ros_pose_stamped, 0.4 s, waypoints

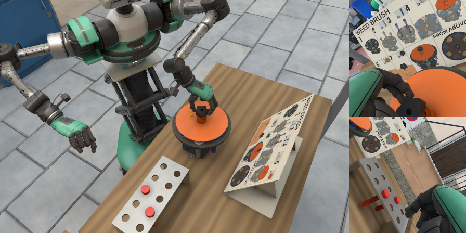R 475 -398 252, 48 -7 -87, 68 66 32, 27, tips 15 18 124, 15 76 125, 7 44 74, -10 40 66, -21 39 60. L 541 45 225, -1 0 -100, -71 -70 1, 42, tips 15 -18 124, 24 -76 125, 5 -76 125, -10 -40 63, -21 -39 57. Base. Camera 1066 -374 966, -57 32 -76, 54 84 -5
right_pose: {position: {x: 0.4749, y: -0.3976, z: 0.2521}, orientation: {x: 0.406, y: 0.879, z: 0.070, w: 0.242}}
right_gripper: {position: 0.0267}
right_thumb: {thumb_x: 0.0153, thumb_y: 0.0180, thumb_z: 0.1242}
right_index: {index_x: 0.0152, index_y: 0.0755, index_z: 0.1252}
right_middle: {middle_x: 0.0066, middle_y: 0.0437, middle_z: 0.0737}
right_ring: {ring_x: -0.0096, ring_y: 0.0401, ring_z: 0.0660}
right_little: {little_x: -0.0210, little_y: 0.0387, little_z: 0.0600}
left_pose: {position: {x: 0.5410, y: 0.0451, z: 0.2248}, orientation: {x: 0.923, y: -0.385, z: -0.004, w: 0.002}}
left_gripper: {position: 0.0423}
left_thumb: {thumb_x: 0.0152, thumb_y: -0.0183, thumb_z: 0.1240}
left_index: {index_x: 0.0239, index_y: -0.0757, index_z: 0.1253}
left_middle: {middle_x: 0.0055, middle_y: -0.0756, middle_z: 0.1253}
left_ring: {ring_x: -0.0097, ring_y: -0.0402, ring_z: 0.0628}
left_little: {little_x: -0.0208, little_y: -0.0389, little_z: 0.0570}
base: {forward: 0.0000, left: 0.0000, turn_left: 0.000}

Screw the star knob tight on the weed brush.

right_pose: {position: {x: 0.4749, y: -0.3975, z: 0.2521}, orientation: {x: 0.406, y: 0.879, z: 0.069, w: 0.242}}
right_gripper: {position: 0.0269}
right_thumb: {thumb_x: 0.0151, thumb_y: 0.0178, thumb_z: 0.1242}
right_index: {index_x: 0.0152, index_y: 0.0760, index_z: 0.1252}
right_middle: {middle_x: 0.0067, middle_y: 0.0435, middle_z: 0.0732}
right_ring: {ring_x: -0.0097, ring_y: 0.0401, ring_z: 0.0658}
right_little: {little_x: -0.0207, little_y: 0.0386, little_z: 0.0601}
left_pose: {position: {x: 0.5419, y: 0.0441, z: 0.2264}, orientation: {x: 0.660, y: -0.751, z: -0.001, w: 0.007}}
left_gripper: {position: 0.0275}
left_thumb: {thumb_x: 0.0165, thumb_y: -0.0359, thumb_z: 0.1205}
left_index: {index_x: 0.0228, index_y: -0.0647, index_z: 0.1232}
left_middle: {middle_x: 0.0056, middle_y: -0.0645, middle_z: 0.1224}
left_ring: {ring_x: -0.0096, ring_y: -0.0407, ring_z: 0.0579}
left_little: {little_x: -0.0203, little_y: -0.0396, little_z: 0.0542}
